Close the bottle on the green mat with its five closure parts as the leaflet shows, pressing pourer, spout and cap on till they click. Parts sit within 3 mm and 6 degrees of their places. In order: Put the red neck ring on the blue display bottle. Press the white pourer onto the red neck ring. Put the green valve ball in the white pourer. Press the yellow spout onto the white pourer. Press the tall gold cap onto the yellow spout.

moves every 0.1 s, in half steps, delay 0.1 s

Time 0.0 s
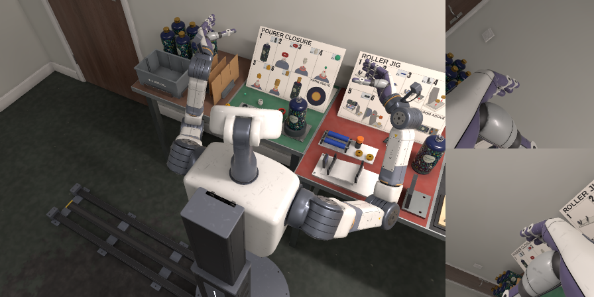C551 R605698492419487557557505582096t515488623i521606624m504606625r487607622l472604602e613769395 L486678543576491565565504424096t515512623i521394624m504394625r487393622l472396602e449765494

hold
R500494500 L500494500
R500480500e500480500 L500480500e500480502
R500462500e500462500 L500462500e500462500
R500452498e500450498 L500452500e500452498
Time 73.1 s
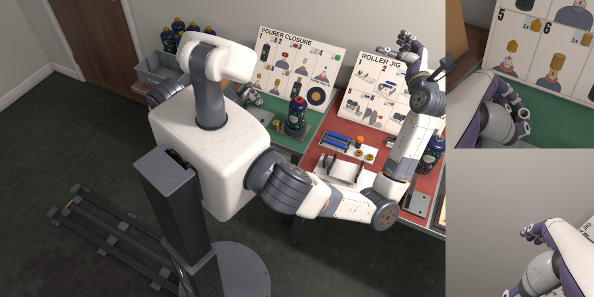C551 R610654470437487577577505564096t515488623i521606624m504606625r487607622l472604602e592725375 L524795564571570506508500400008t515470624i515438626m506456574r490460566l478461560e431750482

Lt501495498i501506498m500500499r500500499l501500499
Lt501489497i502511496m500500497r500500497l501500497
Lt501486496i502513496
Lm500500497r500500497l501500497
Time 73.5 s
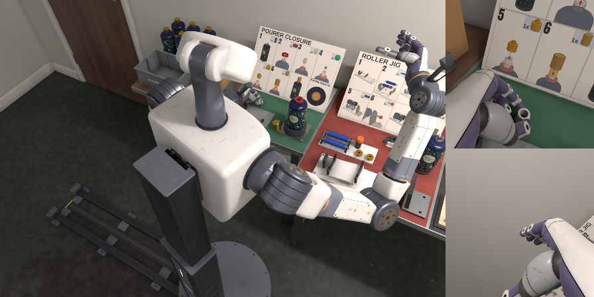C551 R610654470437487577577505564096t515488623i521606624m504606625r487607622l472604602e592725375 L524795564571570506508500400006t515469624i516440625m506456572r490460564l479461558e431750482

L503488498t501486496m500500497r500500497l501500497
L508466493i502513495m500500497r500500497e491494505
L519440480m500500497r500500497l500500498
L533424461m500500497r500500497l500500498
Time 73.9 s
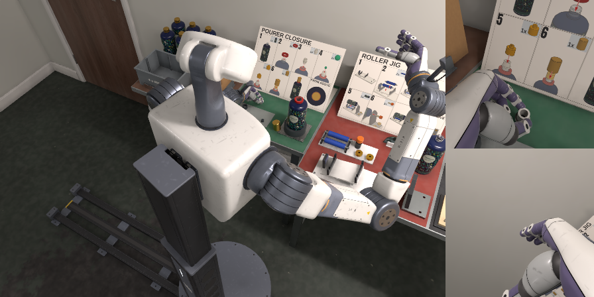C551 R610654470437487577577505564096t515488623i521606624m504606625r487607622l472604602e592725375 L525791563571570506508500400006t515468624i516440625m507456569r490460561l479461555e430750482

L542416444
L545416434i502512496m500500497r500499497l500499498
L543418430
L541422427m500500497e520512482
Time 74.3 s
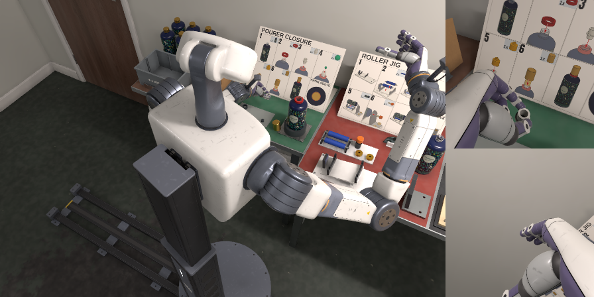C551 R610654470437487577577505564096t515488623i521606624m504606625r487607622l472604602e592725375 L533775552571570506508500400006t515468624i516440625m507455566r491459558l479460552e432751479

L538422424r499499499l500499499
L534422421
L533422420
L533424420m500499499r500498499l500499500
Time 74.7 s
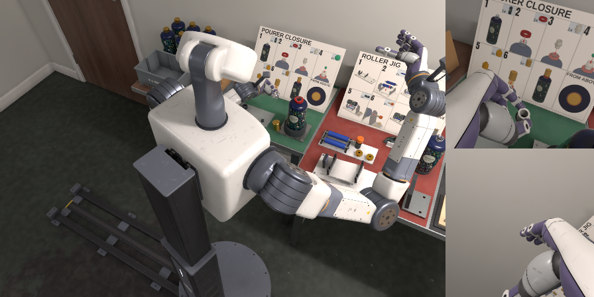C551 R610654470437487577577505564096t515488623i521606624m504606625r487607622l472604602e592725375 L540760537571570506508500400006t515468624i516440625m507455563r490459557l478459551e436754475

L532430425e542506488
L529438433
L530450447
L532464459
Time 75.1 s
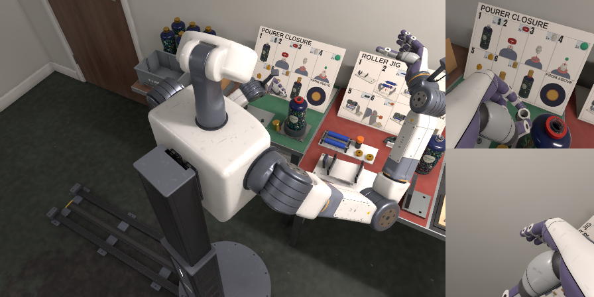C551 R610654470437487577577505564096t515488623i521606624m504606625r487607622l472604602e592725375 L546746523571570506508500400006t515468624i516440625m507454563r490457556l478458551e445755472

L528478475
L517490489
L503498498
hold
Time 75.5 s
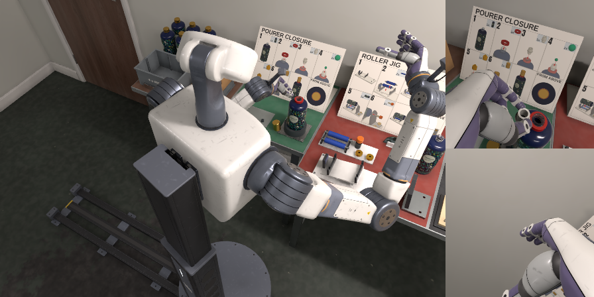C551 R610654470437487577577505564096t515488623i521606624m504606625r487607622l472604602e592725375 L551742519571570506508500400006t515468624i516440625m507454563r490457556l478458551e452756471

hold
L522500502503500501500e508492523
L543502503e521486538
L552504508503500501500e529484536
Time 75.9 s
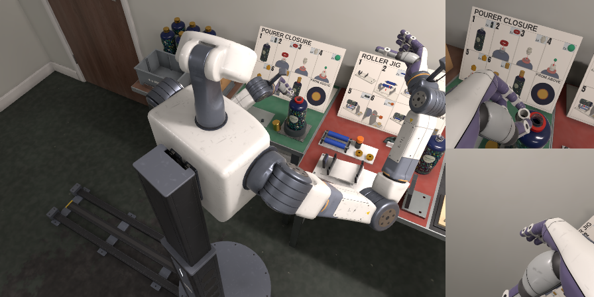C551 R610654469437487577577505564096t515488623i521606624m504606625r487607622l472604602e592725375 L553742519571570506508501400006t515468624i516440625m507454563r490457556l478458551e452755472

L545508507e525486528
L527510503e514490517
L512510500
L502512499
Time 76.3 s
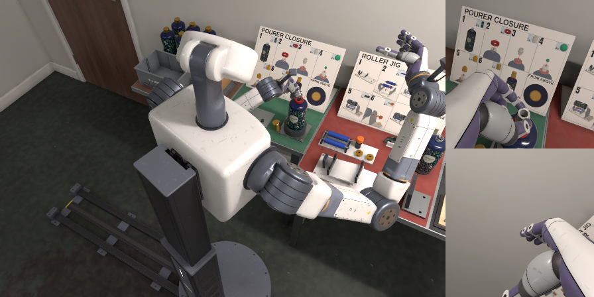C551 R610654470437487577577505564096t515488623i521606624m504606625r487607622l472604602e592725375 L560744520570571507508502400006t515468624i516440625m507454563r490457556l478458551e457752478

L500512500
L500516500
L500516500
hold
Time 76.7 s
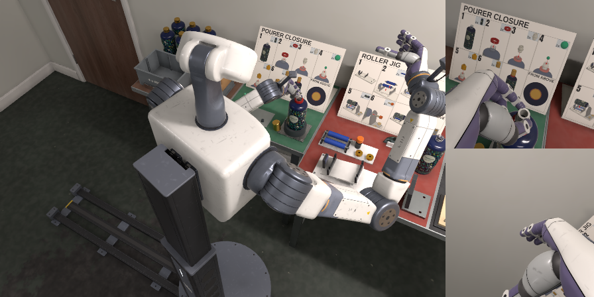C551 R610654470437487577577505564096t515488623i521606624m504606625r487607622l472604602e592725375 L560747520570571507508502400006t515468624i516440625m507454563r490457556l478458551e456753477

hold
hold
L501510502t501484495i502515495
L501520502t502479492i503519492
L500526500t502478492i504520492
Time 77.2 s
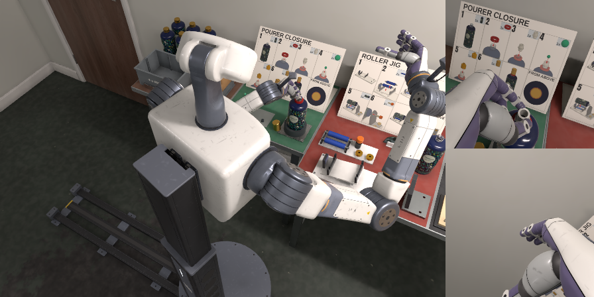C551 R610654470437487577577505564096t515488623i521606624m504606625r487607622l472604602e592725375 L560748520571571507508502400006t515468624i516440625m507454563r490457556l478458551e455753477

L500530500i504521492
L501530502499500503500
Lt499479492
L504516503
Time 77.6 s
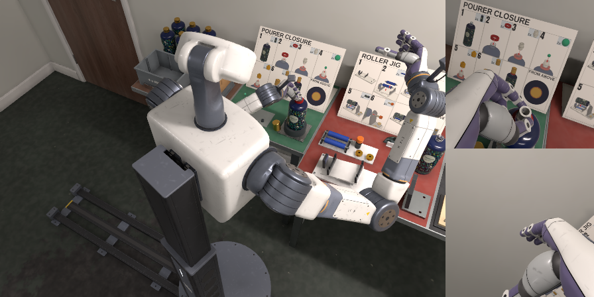C551 R610654469437487577577505564096t515488623i521606624m504606625r487607622l472604602e592725375 L560750520572569507508503400005t519468624i519440625m507454562r490457556l478458551e454754476

L504506503
L504500503
L503496501
L503496501
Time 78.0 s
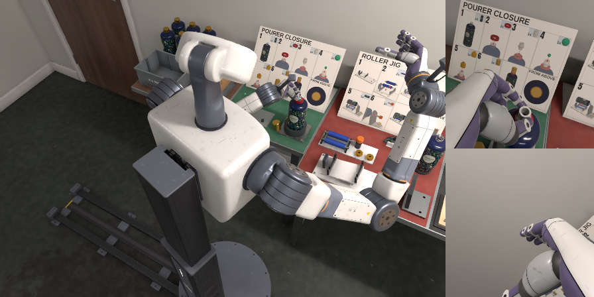C551 R610654469437487577577505564096t515488623i521606624m504606625r487607622l472604602e592725375 L560749520571570507507502400005t518467624i519440626m507454562r490457556l478458551e455754476

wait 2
L500500500
hold
Lt501483494i501519492
Lt500494499i499505499m500501502
Lt499512503i497480503m500501505r500502502l500501501
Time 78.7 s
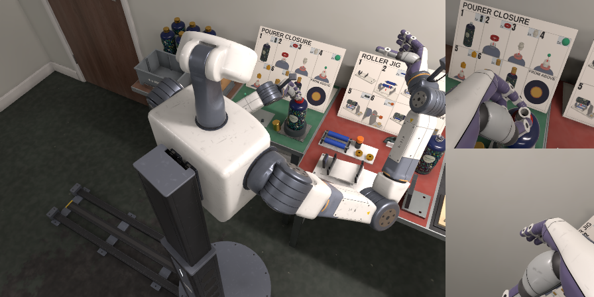C551 R610654470437487577577505564096t515488623i521606624m504606625r487607622l472604602e592725375 L560749520570571507508502400005t516467624i518440626m507455563r490457556l478458551e455753476

Lt499532502i498466501m500502508r500501504l500500503
Lt498538500i498466499m499499507r500503507l501502504
Lt500530498i499472495m499500506r500501507l501502507
Lt501517497i500485496m500500504r500501505
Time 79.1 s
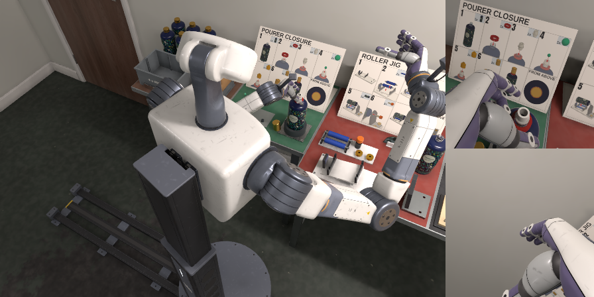C551 R610654470437487577577505564096t515488623i521606624m504606625r487607622l472604602e592725375 L560749520570571507507502400054t514499626i515406627m506456571r490460561l478460555e455753476

Lt501509498r500500503
Lr500500502
hold
hold
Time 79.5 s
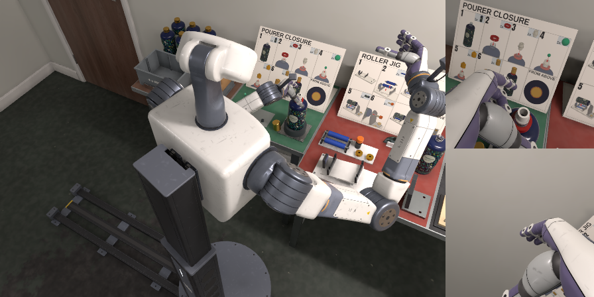C551 R610654470437487577577505564096t515488623i521606624m504606625r487607622l472604602e592725375 L560749520570571507507502400072t515512623i515395623m506456574r490460566l479461559e455753476

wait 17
L477478517499500503500t500485501i500517500e489492522
L452460538499500507500t500484501i500519497e479484541
L436464566498500517500t500486498i500516493e474476556
L435488580498500524500t500490492i501513484e473470559
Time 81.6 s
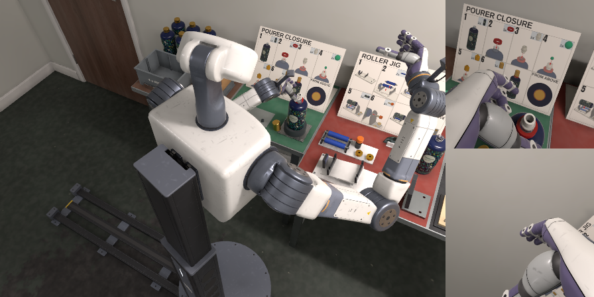C551 R610654469437487577577505564096t515488623i521606624m504606625r487607622l472604602e592725375 L556745523569572507508502400053t516501624i515410624m506456574r490460566l479461559e453752480

L438514590498500529500t500488485i501511487e472470557
L443530591498500529500t500490485i501510491e471472551
L446548587496500530500t501489490i501509498e475474541
L450556583498500529500t501489496i501505500e478476535
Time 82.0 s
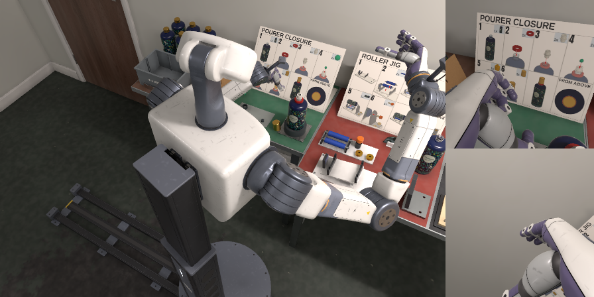C551 R610654470437487577577505564096t515488623i521606624m504606625r487607622l472604602e592725375 L544747539555583505507502400030t516486611i516425608m506456574r490460566l479461559e448747490

L452566577499500530500t501490498i500505500e482478529
L454572574499498530500t500498499i500503500e489480525
L456576568498498529500t500501500
L456584566498500529500t500501500
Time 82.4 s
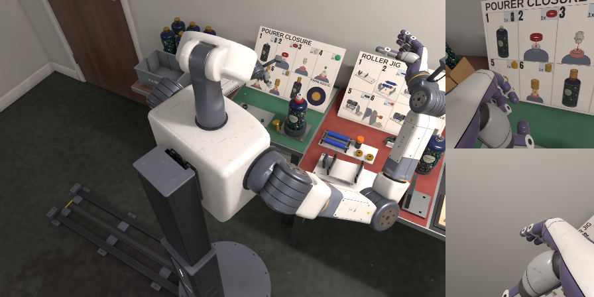C551 R610654470437487577577505564096t515488623i521606624m504606625r487607622l472604602e592725375 L533759555538593504507501400016t517475606i517432608m506456574r490460566l479461559e444742496

L456584561498500529500t500497500
L457586558498500529500t500499499i500502499
L457584554499498528500t500495499i501506498m500500498r500500498l500500499
L457582549499498528500t500498499i500502499m499500500r500500499l501500500
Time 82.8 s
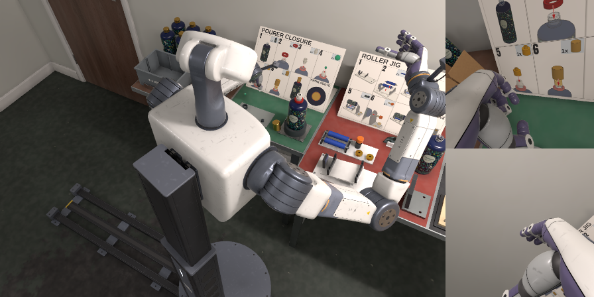C551 R610654470437487577577505564096t515488623i521606624m504606625r487607622l472604602e592725374 L524776567519598501507500400015t517475606i517433608m506456574r490460566l479461559e445740499

L458572544498500526500t501494498i501505498m500500498r500500498l500500499
L467560535499500519500t500500501i499497502m500500502r500500501l500500501
L478536522500500512500t500501501i499497501
Lm500500502
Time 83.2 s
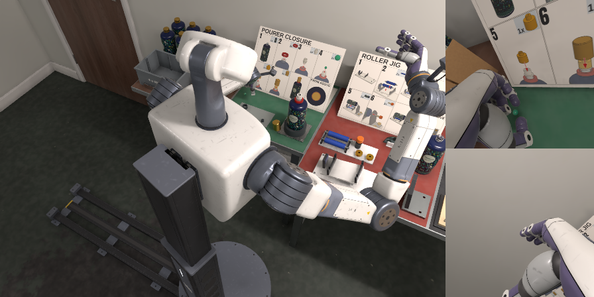C551 R610654470437487577577505564096t515488623i521606624m504606625r487607622l472604602e592725375 L515790576502600500507500400009t517470605i518437606m506456573r490460565l479461559e448738501

hold
hold
hold
L488518511
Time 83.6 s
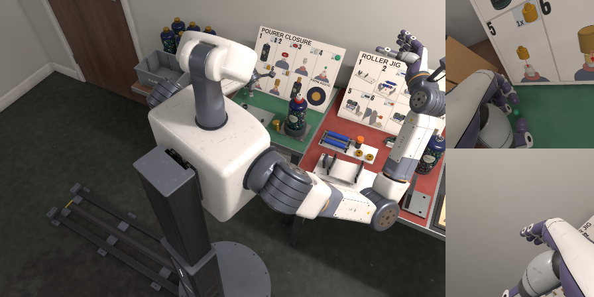C551 R610654470437487577577505564096t515488623i521606624m504606625r487607622l472604602e592725375 L514792577500600500507500400012t517472606i517434607m506456574r490460566l479461560e449738501

L473534522
L466544526
L471538523
L479534516
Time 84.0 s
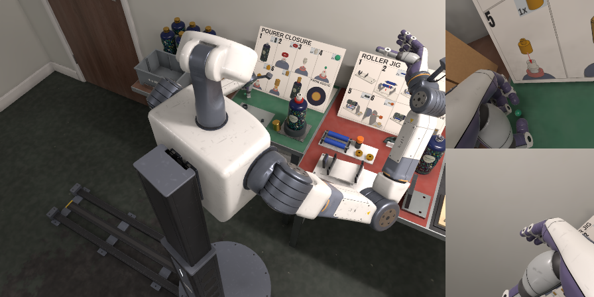C551 R610654470437487577577505564096t515488623i521606624m504606625r487607622l472604602e592725375 L510797580500600500507500400012t517472606i517434607m506456574r490460566l479461560e448738501

L488526511
L494516506
hold
hold
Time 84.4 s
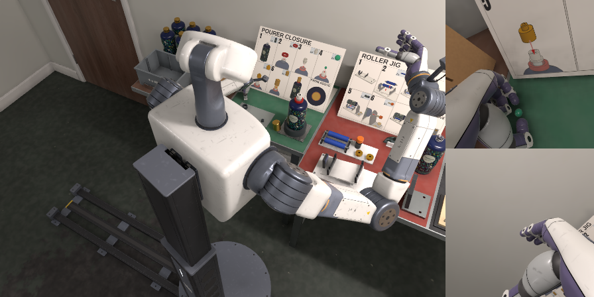C551 R610654470437487577577505564096t515488623i521606624m504606625r487607622l472604602e592725375 L507803583500600500507500400012t517472606i517434607m506456574r490460566l479461560e449738501

hold
L500496500
L500494500
L500498500
L500504500
Lt501495500i501504500
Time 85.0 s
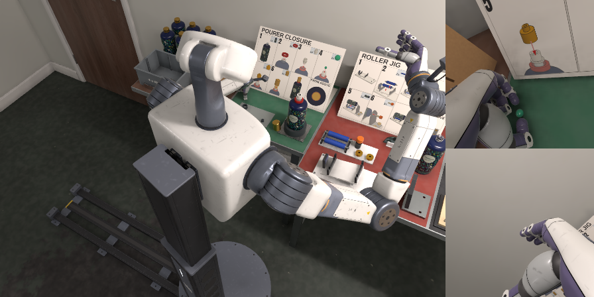C551 R610654470437487577577505564096t515488623i521606624m504606625r487607622l472604602e592725375 L507802583500600500507500400012t517472606i517434607m506456574r490460566l479461560e449738502

L500502500
Li500504500
Lt500498500i500504500
Li500504500
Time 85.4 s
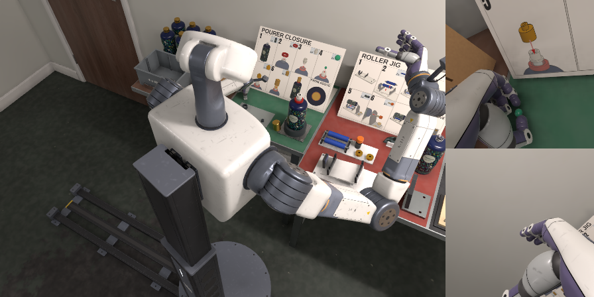C551 R610654470437487577577505564096t515488623i521606624m504606625r487607622l472604602e592725375 L507803583500600500507500400006t518468606i518437607m506456574r490460566l479461560e449738501

Lt500499500i501504500
Lt500498500i501505500
Lt500497500
Lt500501500i499500500
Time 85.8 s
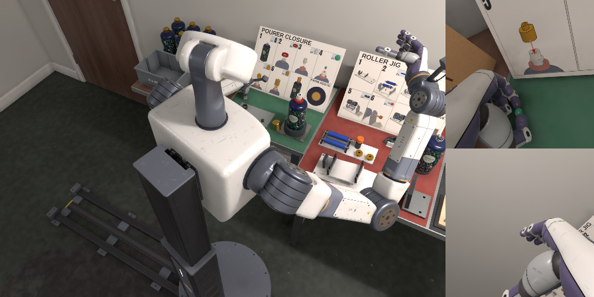C551 R610654470437487577577505564096t515488623i521606624m504606625r487607622l472604602e592725375 L507803583500600500507500400003t518466606i519442608m506456574r490460566l479461560e449738501

Lt500498498i500502498m500500498r500500499l500500499
Lm500500497r500500497l501500497
Lt500497499m500500497
Lm500500497r500500497
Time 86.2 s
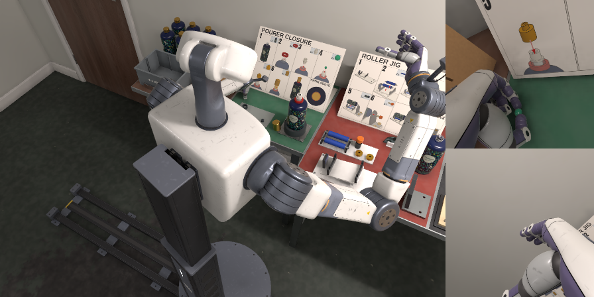C551 R610654470437487577577505564096t515488623i521606624m504606625r487607622l472604602e592725375 L507803583500600500507500400002t517466606i519443607m506456573r490460565l479461559e449738501

Lm500500497r500500497l500500498
Li500503499m500500497l500500498
Lm500500497r500499498
L503488496m500500497r500499498l500499498e492496507
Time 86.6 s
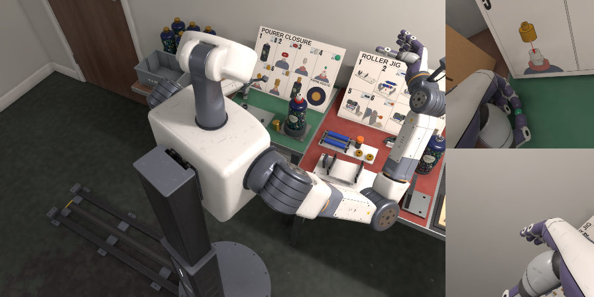C551 R610654470437487577577505564096t515488623i521606624m504606625r487607622l472604602e592725375 L507803583500600500507500400002t517466606i519443607m507456569r490460561l479461555e449738501

L507464492
L517438481500506500500
L531422465500516500500
L542418449500524500500
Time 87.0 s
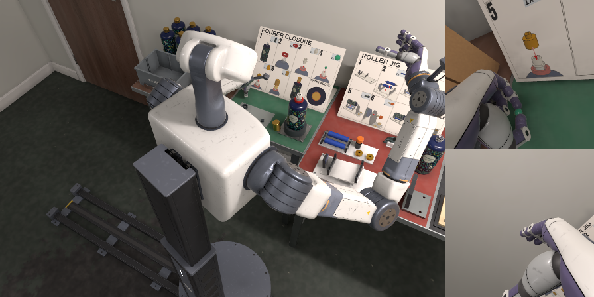C551 R610654470437487577577505564096t515488623i521606624m504606625r487607622l472604602e592725375 L508797581500600500506500400001t517466606i519443607m507456566r490459559l479460554e446737502

L548420439500528500500
L553424434498530501500
L556428432498530501500t501497499r499499500
L556430432498530501500e503492510
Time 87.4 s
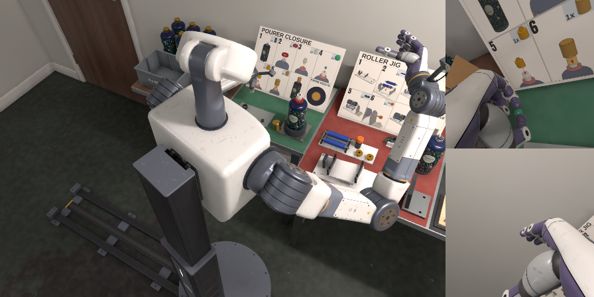C551 R610654470437487577577505564096t515488623i521606624m504606625r487607622l472604602e592725375 L517781570500600501489501401001t517466606i519443607m507456566r490459559l479460554e442737502

L559432428499530498500e508490510
L559434428500530500500
L560436427500528500500
L560438427498530501500
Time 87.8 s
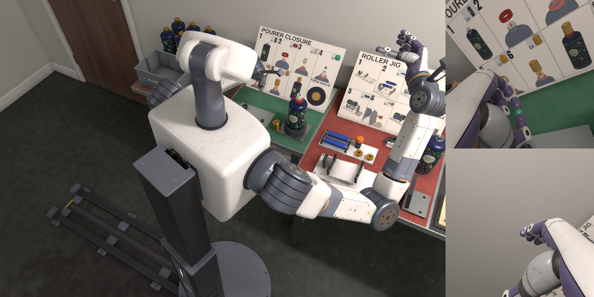C551 R610654470437487577577505564096t515488623i521606624m504606625r487607622l472604602e592725375 L529768556500600501469501405001t518466606i519443607m507456566r490458559l478460554e443735504

L564438426497530499500
L564444426498530501500
L564444426500528500500
L561450429500528500500
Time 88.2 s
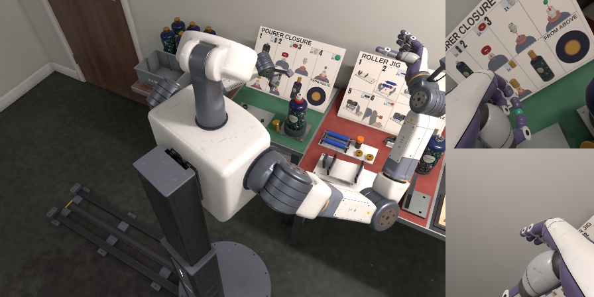C551 R610654470437487577577505564096t515488623i521606624m504606625r487607622l472604602e592725374 L541756542500600500451500413001t518466606i519443607m507456566r490458559l478460554e451734505

L557458434499524498500
L549472445498520501500
L542482456498512501500
L529492470498506501500e525494500
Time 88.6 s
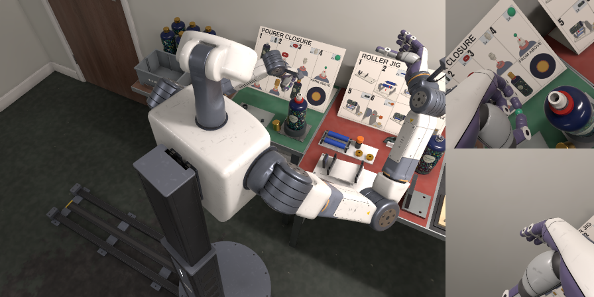C551 R610654470437487577577505564096t515488623i521606624m504606625r487607622l472604602e592725375 L552747529500600501437501422001t518466606i519443607m507456566r490458559l478460554e460733504

L515496485499502498500
hold
hold
L511500491
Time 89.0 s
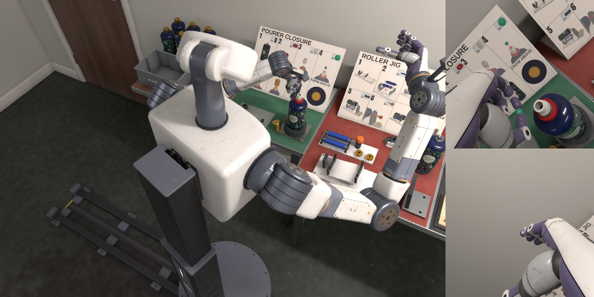C551 R610654470437487577577505564096t515488623i521606624m504606625r487607622l472604602e592725375 L556746525500600500435500424001t518466606i519443607m507456566r490458559l478460554e464732504

L524502482
L530504476
L523506480
L516508487
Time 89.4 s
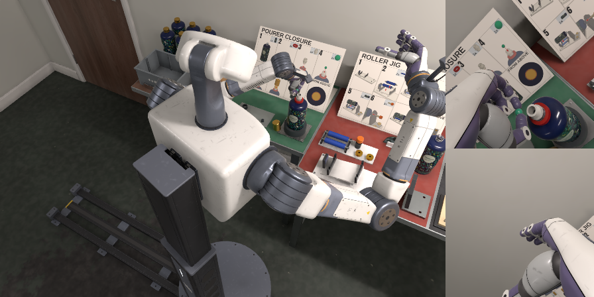C551 R610654470437487577577505564096t515488623i521606624m504606625r487607622l472604602e592725375 L559747522500600500435500424001t518466606i519443607m507456566r490458559l478460554e467733503

L506512494
L502512499
L500510500t500497499i500502500
L500506500t500499500i500501500
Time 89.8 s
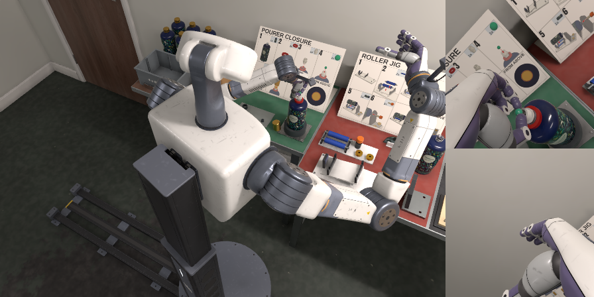C551 R610654470437487577577505564096t515488623i521606624m504606625r487607622l472604602e592725375 L561749521500600500435500424001t518466606i519443607m507456566r490458559l478460554e468733502

Lt500501500i500499500
Lt500504500i500497499
Lt500506500i499495499
hold
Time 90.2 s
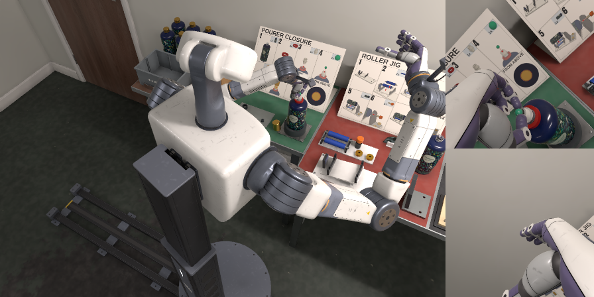C551 R610654470437487577577505564096t515488623i521606624m504606625r487607622l472604602e592725375 L561749521500600500435500424003t518467606i518442607m507456566r490458559l478460554e468734502

hold
Lt500499500i500498501m500500504r500501503l500500502
Lt500499500i500498501m500500506r500501505l500500503
Lm500500506l500500503
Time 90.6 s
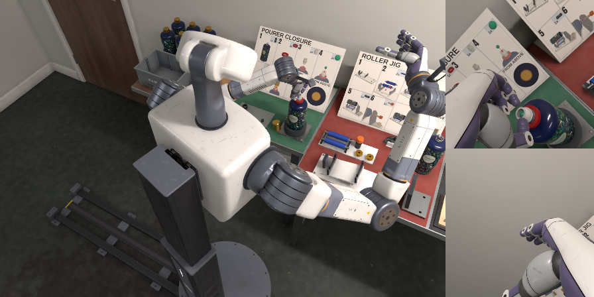C551 R610654470437487577577505564096t515488623i521606624m504606625r487607622l472604602e592725375 L561749521500600500435500424010t518472607i518437607m507456567r490459560l478460554e468734502

Lm500500504r500501503
Lr500500502l500500502
hold
Lm500500501r500500501
Lt500501501i499498502
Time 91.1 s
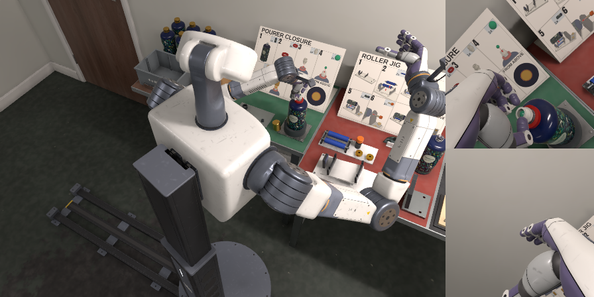C551 R610654470437487577577505564096t515488623i521606624m504606625r487607622l472604602e592725375 L561749521500600500435500424010t518471606i518436608m507457574r490459565l478460558e468734502

Lt501507509i498491511
Lt501522517i497475517
Lt500531516i498467513l501501501
Lt498531508i500473505
Lt498520500i501486499
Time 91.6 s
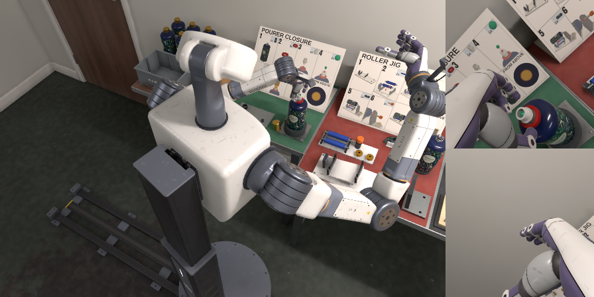C551 R610654470437487577577505564096t515488623i521606624m504606625r487607622l472604602e592725375 L561749521500600500435500424042t519491623i515411625m507457574r490460566l478460559e468734502

Lt497511498i500494499
Li500497499
hold
Li500497499
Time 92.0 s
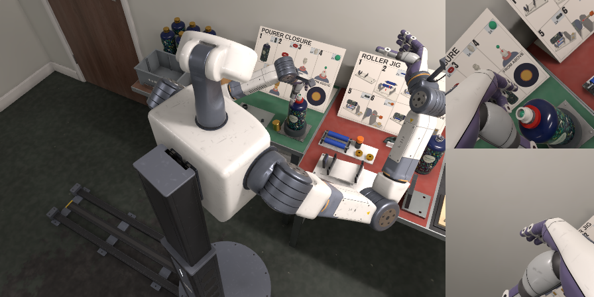C551 R610654470437487577577505564096t515488623i521606624m504606625r487607622l472604602e592725375 L561749521500600500435500424070t515512623i515397625m507457574r490460566l479461559e468734502

L490496506502498499500t500489501i500512501
L468490516503492496500t500485502i500511502
L447496525501484490500t500485501i500513501
L436512529500474484500t500488500i500512500
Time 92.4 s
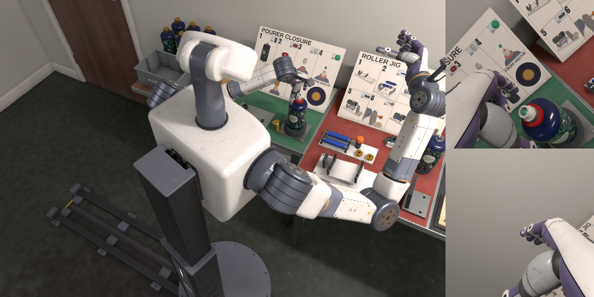C551 R610654470437487577577505564096t515488623i521606624m504606625r487607622l472604602e592725374 L559749522501600501437501423058t515503624i515405625m507457574r490460566l479461559e466734502

L436526529502466478500t500489500i500511500
L438530528502464478500t500488500i500510500
L437532526502462478500t500489500i500511500
L437534526503462480500t500490500i500510500
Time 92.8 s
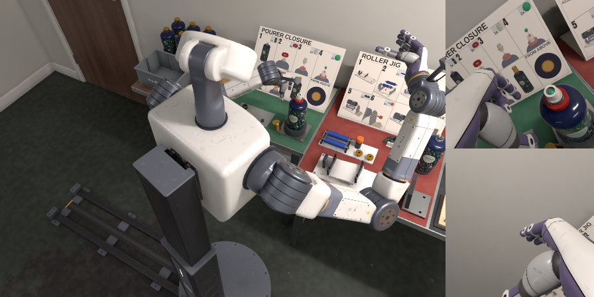C551 R610654470437487577577505564096t515488623i521606624m504606625r487607622l472604602e592725375 L547752527514599503454509412037t515489625i515417626m507457574r490460566l479461559e452739499

L436536524504462479500t500499499i500503499e431524470
L436534524504464479500t500496499i500505499m500500497r500500497l500500498
L435534523502464478500t500501500i500502500m499500500r500500501l500500501
L437534522502464478500t500496500i500506500m500500499r500500499l500500499
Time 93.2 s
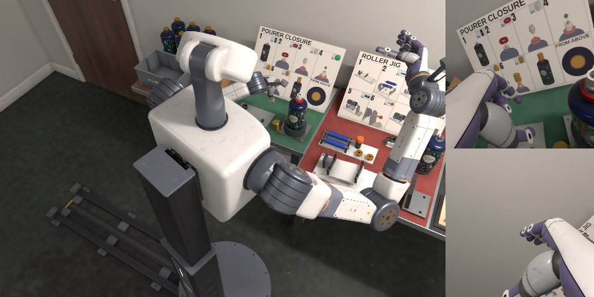C551 R610654470437487577577505564096t515488623i521606624m504606625r487607622l472604602e592725375 L535758533526596510480516403025t515481624i515426625m507456574r490460565l479461559e439744493

L436534520502462478500t500499500i500500501m500500502r500500502l501500501
L436534520504462479500t500496500i500503500m500500501r500499500
L437534519504464479500t500500501i500498500r500500501
L436534520503464477500e458512453
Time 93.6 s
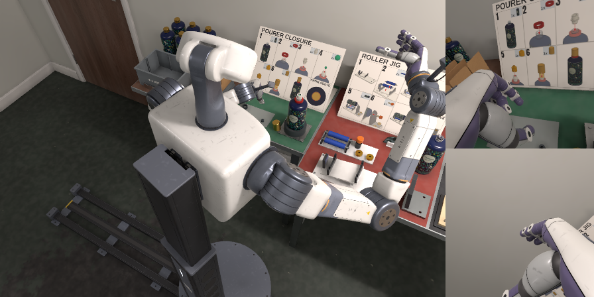C551 R610654470437487577577505564096t515488623i521606624m504606625r487607622l472604602e592725375 L523765537537591519507518402021t515479624i515429626m506457574r490460566l479461559e428748484

L436534520502462478500t500501500e462510452
L435534518502462478500e468510451
L436534517502462478500e475512447
L436534517503464480500e478512448
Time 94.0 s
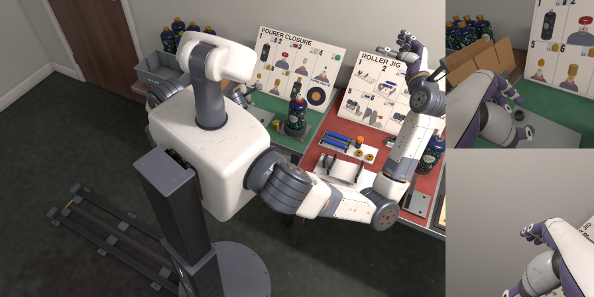C551 R610654470437487577577505564096t515488623i521606624m504606625r487607622l472604602e592725375 L510771541543585531534517407022t515479625i515428625m506457574r490460566l479461559e421750474

L436534517503462480500e483510450
L436534517504462479500
L436534517503462477500
L438536516502464478500
